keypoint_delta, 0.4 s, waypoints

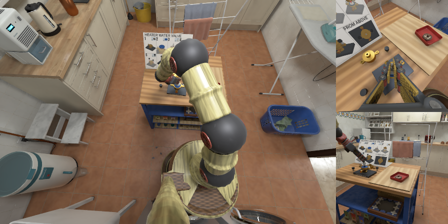R 81 820 645, 43 77 47, 73 0 -68, 6. Camera 956, 0 91 41, 100 0 0

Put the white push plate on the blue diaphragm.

R500511501505500494496499502
